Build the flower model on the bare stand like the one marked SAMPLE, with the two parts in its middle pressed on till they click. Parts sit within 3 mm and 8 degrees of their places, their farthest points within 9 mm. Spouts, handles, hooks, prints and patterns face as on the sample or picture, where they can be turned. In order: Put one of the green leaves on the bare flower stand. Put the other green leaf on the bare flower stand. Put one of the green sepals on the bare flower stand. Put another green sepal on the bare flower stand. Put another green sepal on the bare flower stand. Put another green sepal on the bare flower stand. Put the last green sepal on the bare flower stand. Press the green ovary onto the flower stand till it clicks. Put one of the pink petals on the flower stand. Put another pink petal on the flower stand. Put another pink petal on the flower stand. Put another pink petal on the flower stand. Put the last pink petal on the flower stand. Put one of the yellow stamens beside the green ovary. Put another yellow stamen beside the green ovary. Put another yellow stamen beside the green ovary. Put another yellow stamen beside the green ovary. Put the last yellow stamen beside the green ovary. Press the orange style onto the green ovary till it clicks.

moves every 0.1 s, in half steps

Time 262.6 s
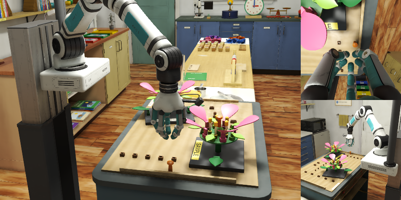C519 R512622512500600501407500462023t500481647i518494647m511516646r489516647l482494646e453505579

R501574468
R499550486
R500524498
hold
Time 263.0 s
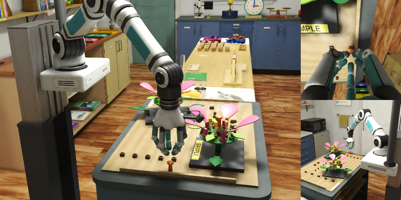C519 R512632509500600501407500462023t500481647i518494647m511516646r489516647l482494646e456513573

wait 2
R498498502
hold
R498498504
hold
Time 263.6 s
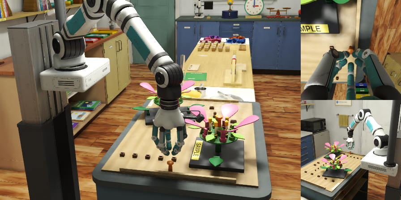C519 R512632509500600500407500462023t500481647i518494647m511516646r489516647l482494646e456513574

hold
hold
R498510502t500496500i503499500m502503500r498503500l496499500
R498524502t500494500i505498500m503504500r497504500l494498500
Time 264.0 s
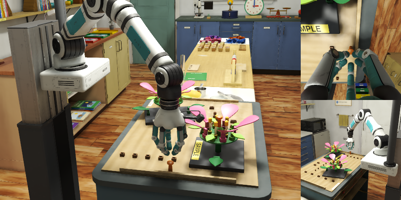C519 R512633509500600500407500462024t500480647i519494647m512516646r488516647l482494646e457513573

R498534502r497504500
R500536502
R498532502
R498524500i501500500
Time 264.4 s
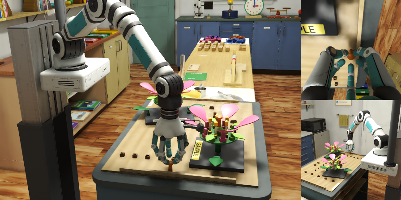C519 R512640509500600500407500462033t500475647i523492647m514519646r486520647l477493646e458517572

R498512500
hold
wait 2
R498498502t500504500i496501500m499498500r502497500l503501500
Rt500507500i493502500m496495500r504494500l506502500
